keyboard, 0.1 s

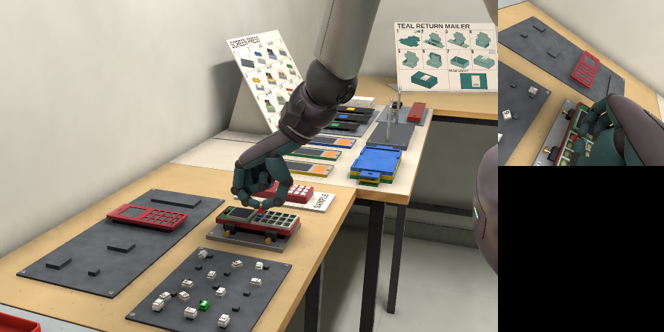R 22 340 798, 4 99 -10, -91 8 41, 0, tips 18 35 107, 19 54 108, 7 44 63, -10 42 56, -22 42 51. Base. Camera 385, 0 31 95, 100 -1 0

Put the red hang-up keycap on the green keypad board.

> f2 w4
